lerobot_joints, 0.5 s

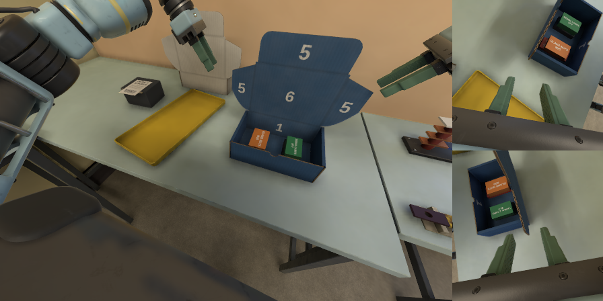R joints 134 26 -75 47 115 -94 -59, 675 -183 220, 3 57 -82, 100 -6 -1, 40. L joints 137 38 -80 59 115 -93 -46, 652 251 217, 8 -49 -87, -96 -27 7, 41. Torso joints 294. Base. Head 22 49. Camera 220 29 391, 61 24 -76, 37 -93 0
{"right_j1.pos": 133.9, "right_j2.pos": 26.5, "right_j3.pos": -74.9, "right_j4.pos": 46.8, "right_j5.pos": 114.8, "right_j6.pos": -94.1, "right_j7.pos": -59.4, "right_grip.pos": 37, "left_j1.pos": 136.5, "left_j2.pos": 37.8, "left_j3.pos": -80.3, "left_j4.pos": 58.9, "left_j5.pos": 114.8, "left_j6.pos": -92.9, "left_j7.pos": -46.2, "left_grip.pos": 37, "t1.pos": 293.8, "forward.pos": 0.0, "left.pos": 0.0, "turn_left.pos": 0.0, "pan.pos": 21.9, "tilt.pos": 49.2}

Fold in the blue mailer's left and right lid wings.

{"right_j1.pos": 133.9, "right_j2.pos": 26.4, "right_j3.pos": -74.9, "right_j4.pos": 46.6, "right_j5.pos": 114.8, "right_j6.pos": -94.1, "right_j7.pos": -59.5, "right_grip.pos": 37, "left_j1.pos": 134.4, "left_j2.pos": 31.8, "left_j3.pos": -76.7, "left_j4.pos": 52.3, "left_j5.pos": 116.6, "left_j6.pos": -93.7, "left_j7.pos": -57.9, "left_grip.pos": 37, "t1.pos": 293.8, "forward.pos": 0.0, "left.pos": 0.0, "turn_left.pos": 0.0, "pan.pos": 21.8, "tilt.pos": 49.2}
